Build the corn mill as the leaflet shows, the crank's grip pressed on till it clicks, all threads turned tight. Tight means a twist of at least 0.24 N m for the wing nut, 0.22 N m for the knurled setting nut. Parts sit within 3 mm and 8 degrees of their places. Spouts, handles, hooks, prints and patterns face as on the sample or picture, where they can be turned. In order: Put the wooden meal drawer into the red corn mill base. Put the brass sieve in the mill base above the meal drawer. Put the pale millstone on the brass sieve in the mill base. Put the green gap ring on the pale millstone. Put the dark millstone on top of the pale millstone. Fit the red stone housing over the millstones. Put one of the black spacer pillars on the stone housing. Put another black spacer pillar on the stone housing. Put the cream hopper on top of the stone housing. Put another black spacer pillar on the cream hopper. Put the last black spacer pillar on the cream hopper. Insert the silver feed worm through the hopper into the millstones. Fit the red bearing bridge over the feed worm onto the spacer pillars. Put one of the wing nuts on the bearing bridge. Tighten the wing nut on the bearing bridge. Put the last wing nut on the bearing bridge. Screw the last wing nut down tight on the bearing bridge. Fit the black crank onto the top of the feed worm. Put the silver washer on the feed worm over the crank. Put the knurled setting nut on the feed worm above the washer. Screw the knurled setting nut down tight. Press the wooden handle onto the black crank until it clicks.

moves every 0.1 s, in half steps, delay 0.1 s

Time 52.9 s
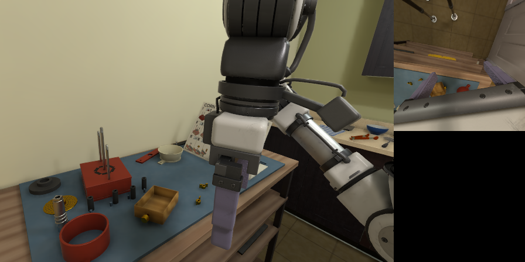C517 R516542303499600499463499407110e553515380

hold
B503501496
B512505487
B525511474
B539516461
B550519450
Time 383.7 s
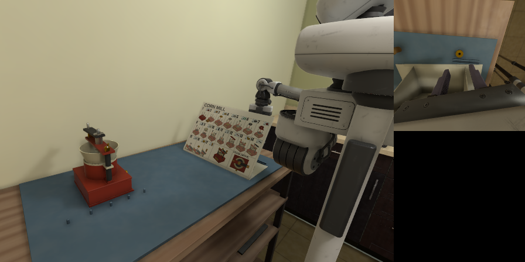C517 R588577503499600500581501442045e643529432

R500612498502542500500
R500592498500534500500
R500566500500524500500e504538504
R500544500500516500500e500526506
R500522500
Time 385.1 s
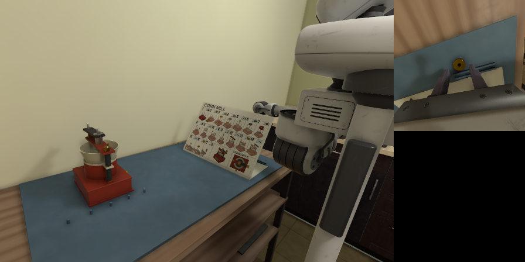C517 R588600503499600501562501422045e645539432

R500542500
R500546500
R500538500
R500522500
R500508500
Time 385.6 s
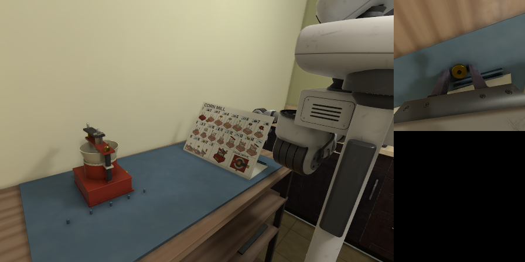C517 R588610503499600501562501422045e646543433

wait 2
R500500500500500500460
R500500500500500500460
R500500500500500500460
hold
R500500500500500500467
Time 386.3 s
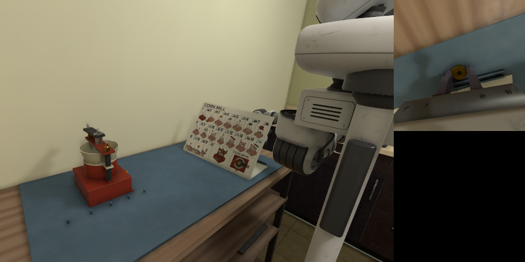C517 R588610503499600501562501422032e646543433

hold
R500498500
R500490500
R500480500
R500472500
R500470500
R500478500
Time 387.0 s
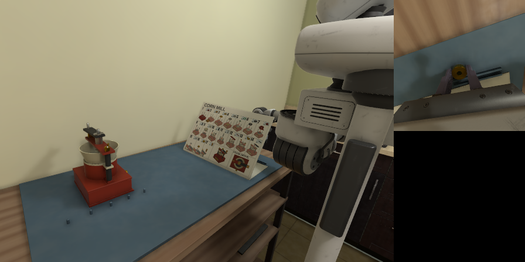C517 R588606503499600501562501422032e645541433

R500488500
hold
hold
hold
R500480500
R500458500
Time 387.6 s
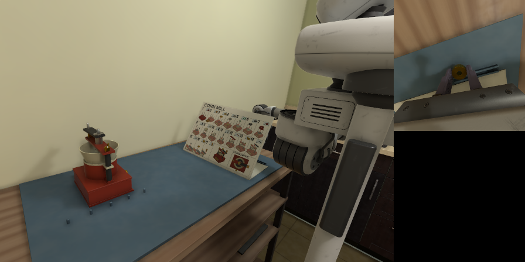C517 R588604503499600501562501422032e645540432

R500432500
R500416500
R500396500
R500382500e488450498
R500374500
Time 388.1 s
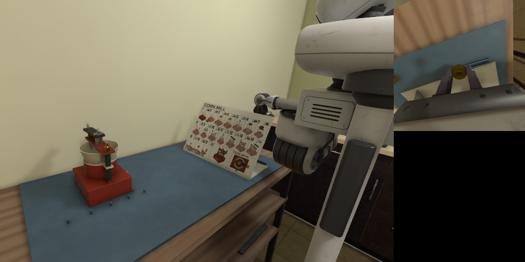C517 R588583503499600501562501422032e644529431

R500372500
R500372500
R498376500
R498390500
R500410500e478472508
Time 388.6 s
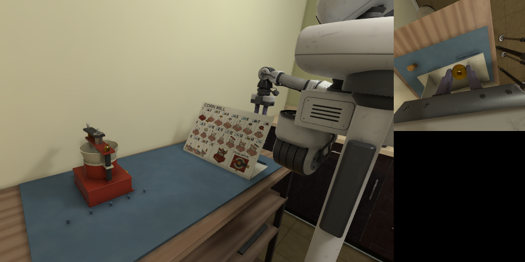C517 R588552502499600501562501422032e638514431

R500434500e484488510
R500454502e488502514
R500476502e494502510
R500492500
hold
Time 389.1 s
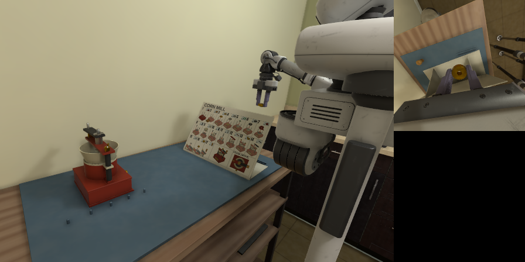C517 R588539503499600501562501422032e636513433

hold
hold
Re500510506
Re500528516
Re500540522
hold
